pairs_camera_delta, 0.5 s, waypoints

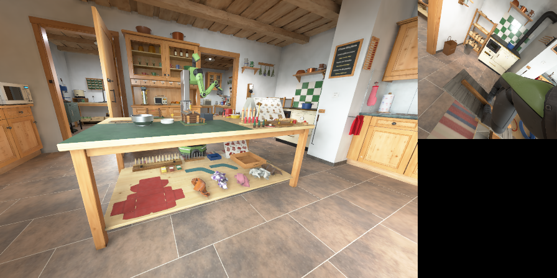R 189 -752 2392, -2 96 27, 92 -9 37, 0, tips 17 35 106, 19 55 108, 7 44 65, -10 43 57. Base. Camera 988, 2 -96 -27

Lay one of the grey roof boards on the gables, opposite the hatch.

position x=+0 y=+0 z=+2 rotation rx=+0.3 ry=-0.4 rz=+0.4 thumb thumb_x=+0 thumb_y=+2 thumb_z=-1 index index_x=+1 index_y=-4 index_z=-3 middle middle_x=+0 middle_y=+0 middle_z=+0 ring ring_x=+0 ring_y=+0 ring_z=+0 | base forward=-162 left=+2 turn_left=-1.6
